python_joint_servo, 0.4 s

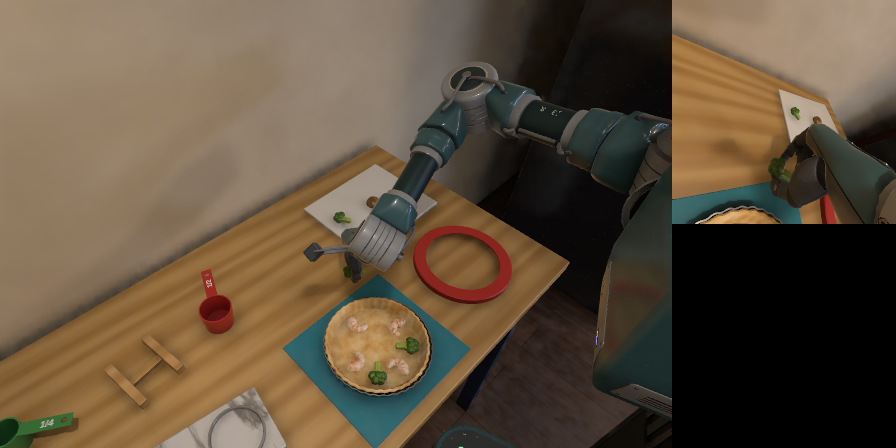R joints 83 29 -111 109 -129 98 -39, 487 -95 888, -1 0 -100, 59 -81 0, 15, tips 15 26 124, 15 68 125, 7 45 63, -10 43 56, -22 42 51. Torso joints 747. Base. Camera 262 422 1603, 32 -62 -72, -89 -46 0
arm.servo_j([1.446, 0.503, -1.935, 1.910, -2.244, 1.713, -0.685])
arm.gripper.move(0.015)
arm.move_thumb(0.015, 0.026, 0.124)
arm.move_index(0.015, 0.068, 0.125)
arm.move_middle(0.007, 0.045, 0.063)
arm.move_ring(-0.010, 0.043, 0.056)
arm.move_little(-0.022, 0.042, 0.051)
torso.move(0.747)
base.move(0.000, 0.000, 0.000)

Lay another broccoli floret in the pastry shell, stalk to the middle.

arm.servo_j([1.454, 0.183, -1.942, 1.774, -2.009, 1.819, -0.386])
arm.gripper.move(0.000)
arm.move_thumb(0.016, 0.039, 0.121)
arm.move_index(0.017, 0.054, 0.122)
arm.move_middle(0.007, 0.044, 0.064)
arm.move_ring(-0.011, 0.042, 0.057)
torso.move(0.745)
